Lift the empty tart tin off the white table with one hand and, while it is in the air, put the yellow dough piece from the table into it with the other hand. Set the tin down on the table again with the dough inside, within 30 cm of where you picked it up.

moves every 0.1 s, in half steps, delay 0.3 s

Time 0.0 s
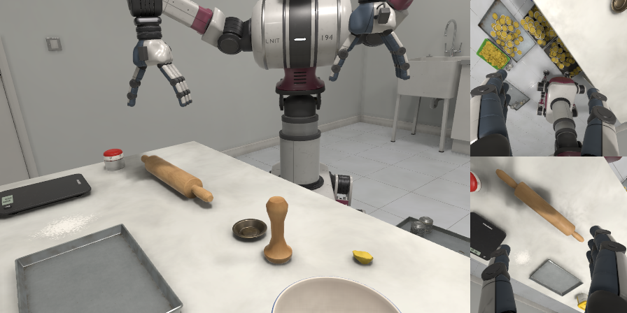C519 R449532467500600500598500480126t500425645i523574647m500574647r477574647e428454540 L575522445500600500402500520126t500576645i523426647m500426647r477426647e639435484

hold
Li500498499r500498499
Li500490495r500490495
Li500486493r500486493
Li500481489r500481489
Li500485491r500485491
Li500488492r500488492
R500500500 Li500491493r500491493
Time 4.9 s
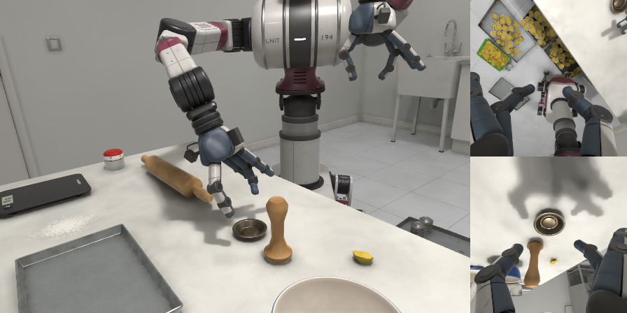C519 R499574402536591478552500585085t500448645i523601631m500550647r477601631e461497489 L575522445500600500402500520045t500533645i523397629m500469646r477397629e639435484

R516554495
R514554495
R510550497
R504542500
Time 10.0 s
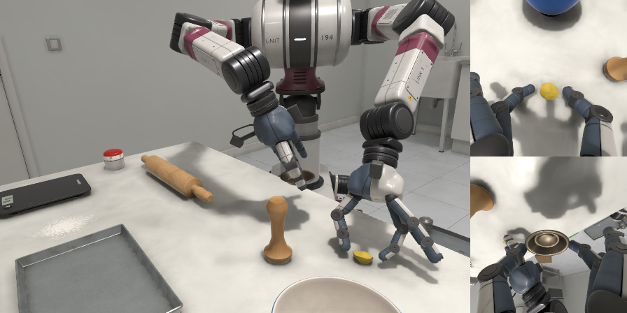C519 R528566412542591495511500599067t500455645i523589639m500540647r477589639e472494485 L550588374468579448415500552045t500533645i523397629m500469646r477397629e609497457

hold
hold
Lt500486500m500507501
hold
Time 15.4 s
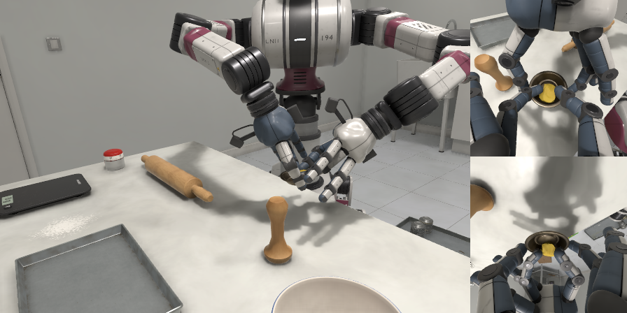C519 R528566412542591495511500599067t500455645i523589639m500540647r477589639e472494485 L532565411419557509511500599018t500518645i523397629m500483647r477397629e635515460

Lt500502500
Lt500502500
L502498500
L508490499
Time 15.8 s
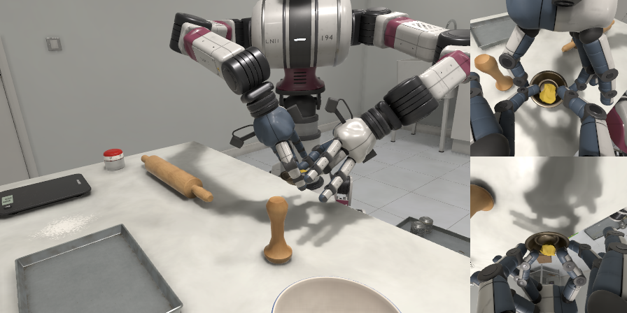C519 R529566412542591495511500599067t500455645i523589639m500540647r477589639e472494485 L532565411419557509511500599029t500523645i523397629m500477647r477397629e635514460

L518478498e516494503
L536466497e531488505
R498502498500502500500 L554460495e543482508
R479510492500510500500 L570460492e551480512
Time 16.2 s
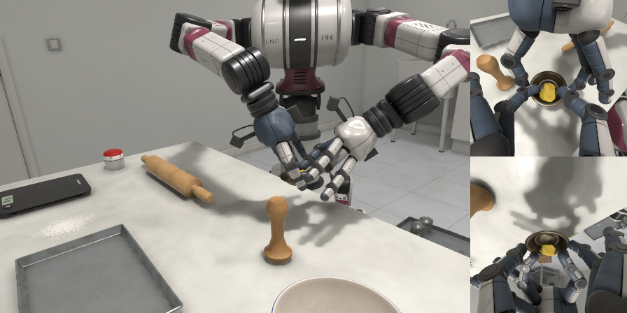C519 R529567412542591495511500599067t500455645i523589639m500540647r477589639e472494485 L533564411419557509511500599030t500525645i523397629m500477647r477397629e636514460

R456520484500520500500 L574466491e551482514
R436528476500530500500 L570472492e545486514
R425532472500536500500 L562476493e539488513
R423536473500540500500 L554478493e531490511
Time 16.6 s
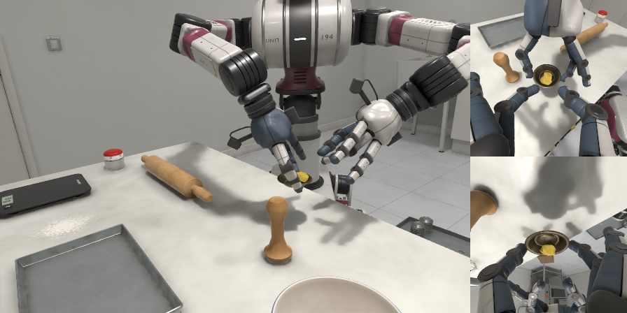C519 R526568410541591493516500599067t500455645i523589639m500540647r477589639e472494485 L545556409419557509511500599031t500525645i523397629m500477647r477397629e644511462

R429538474500538500500 L542484496
R442538477498530500500 L524490498
R456544484498520500500
R473548488500512500500
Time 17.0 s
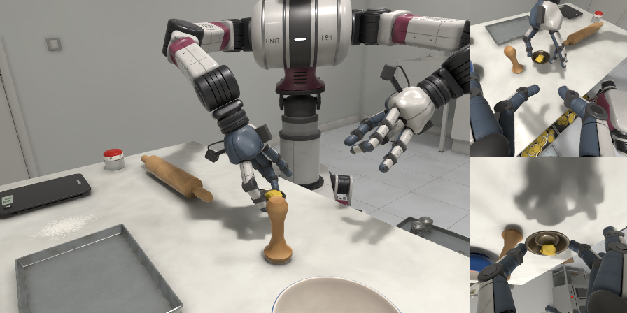C519 R511575405539591483541500591067t500455645i523589639m500540647r477589639e467498487 L558551408419557509511500599031t500525645i523397629m500477647r477397629e653508465

R485548493
R496540496
R498530500 L500500500
R498516500
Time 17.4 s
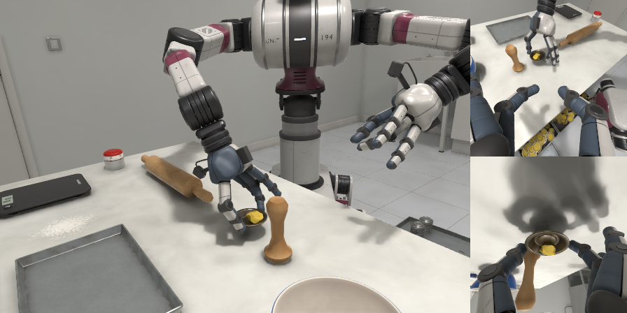C519 R502584401536591478553499585067t500455645i523589639m500540647r477589639e466503488 L560550408419557509511500599031t500525645i523397629m500477647r477397629e655507466

hold
hold
hold
Rt500502500m500497500
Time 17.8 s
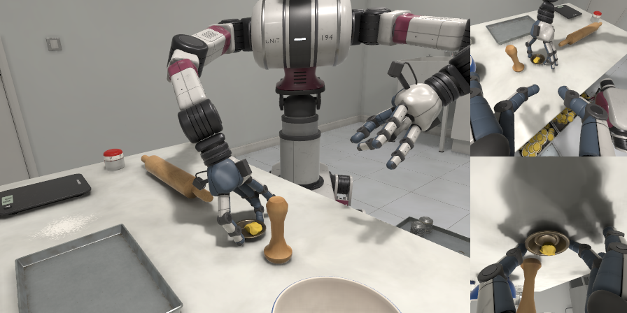C519 R502589401536591478553500585067t500455645i523589639m500540647r477589639e468508487 L560550408419557509511500599031t500525645i523397629m500477647r477397629e654507465

Rt500499500m500499500
Rt500498500m500502500
Rt500497500m500503500
Rt500496500m500504500
Rt500494500i500504498m500509500r500504498
Rt500497500i500508494m500510500r500509494
Ri500509493m500509500r500510493
Ri500508494m500506499r500508493
Ri500506495r500505495
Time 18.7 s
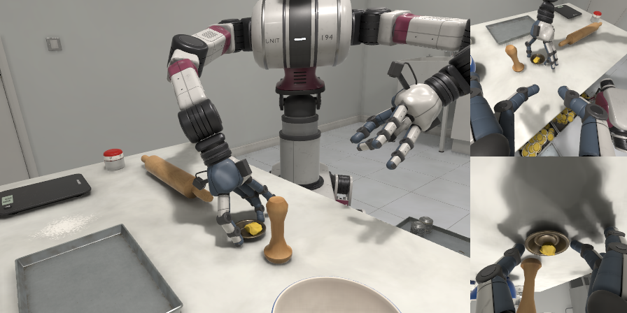C519 R502589401536591478553500585079t500449645i523592638m500546647r477592638e468508487 L560550408419557509511500599031t500525645i523397629m500477647r477397629e654507465

R502490500m500499500r500503497
R500474500m500497500
R496452502i500502499
R489432507m500498500e467456509
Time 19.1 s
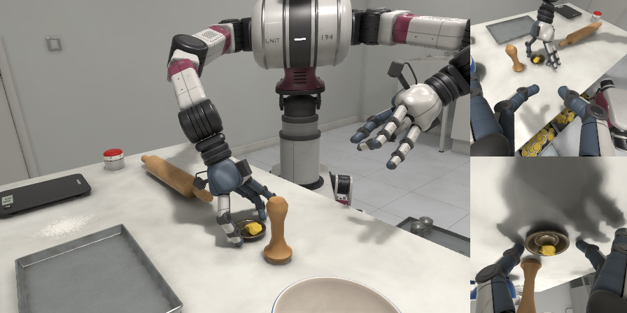C519 R502589401536591478553500585086t500449645i523601631m500553646r477598633e468508487 L560550408419557509511500599031t500525645i523397629m500477647r477397629e654507465

R481422510e459452514
R473426514
R473436516
R475448516r500504496
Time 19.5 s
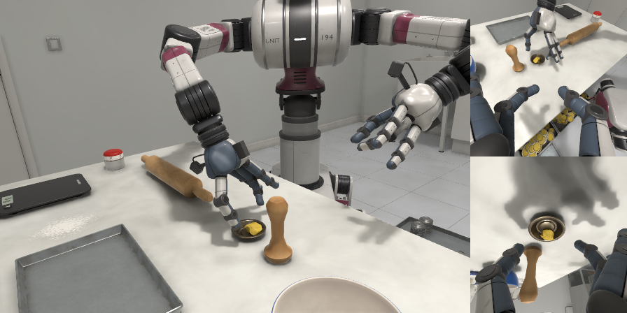C519 R500578402536591478553500585084t500449645i523603629m500550646r477599632e464501488 L560550408419557509511500599031t500525645i523397629m500477647r477397629e654507465

R483464512
R492484505
hold
R500500500
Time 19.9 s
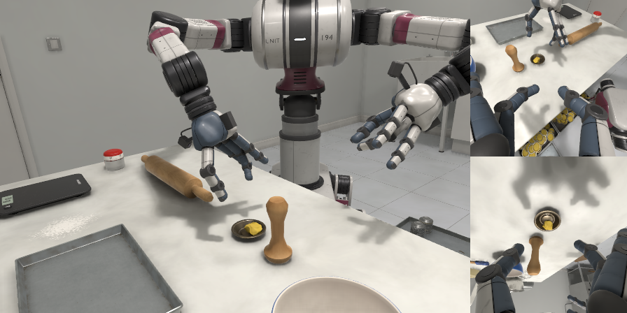C519 R495565405536591478553500585084t500449645i523603629m500550646r477599632e456492492 L560550408419557509511500599031t500525645i523397629m500477647r477397629e655507465

hold
hold
hold
hold
hold
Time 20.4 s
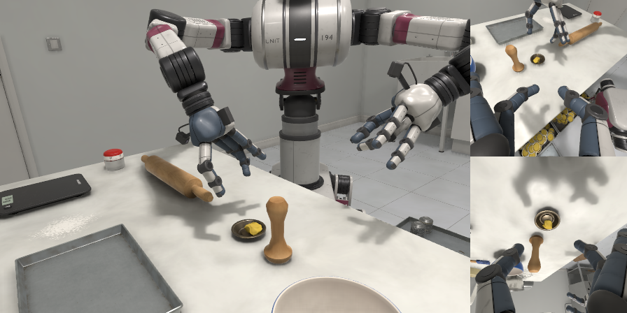C519 R495564406536591478553500585084t500449645i523603629m500550646r477599632e455490493 L560550408419557509511500599031t500525645i523397629m500477647r477397629e655507465

hold
hold
hold
hold
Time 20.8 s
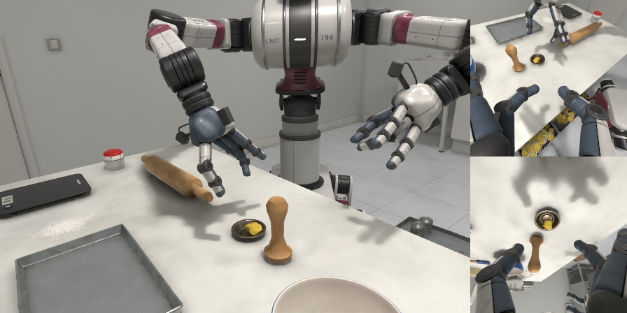C519 R495564406536591478553500585084t500449645i523603629m500550646r477599632e455490493 L560550408419557509511500599031t500525645i523397629m500477647r477397629e655507465

hold
hold
hold
hold
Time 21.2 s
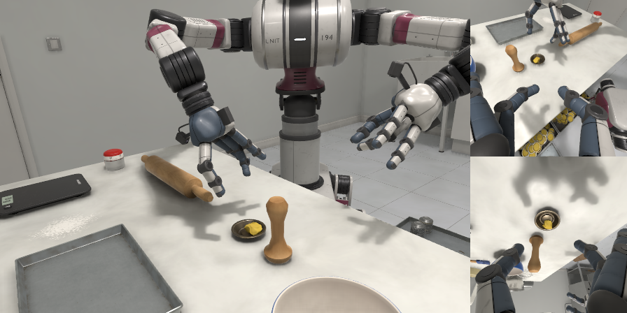C519 R495564406536591478553500585084t500449645i523603629m500550646r477599632e455490493 L560550408419557509511500599031t500525645i523397629m500477647r477397629e655507465

done
